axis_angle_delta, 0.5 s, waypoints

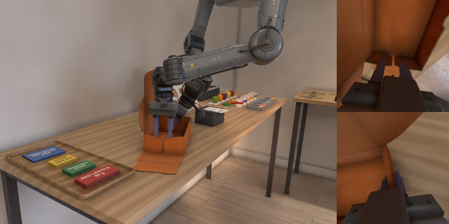R 292 -60 33, 41 -23 -88, -43 -90 3, 13. L 384 156 81, 2 1 -100, -91 43 -1, 40. Base. Camera 612 1085 402, -25 -94 -24, -97 25 2

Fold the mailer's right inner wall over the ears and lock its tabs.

right position: -0.1 -0.4 -1.2; rotation: -0.64 -0.77 -0.06 1.4; gripper: 0.4
left position: -0.4 -0.4 -1.1; rotation: -0.57 0.82 0.00 1.0; gripper: 4.1
base: 0.0 0.0 0.0
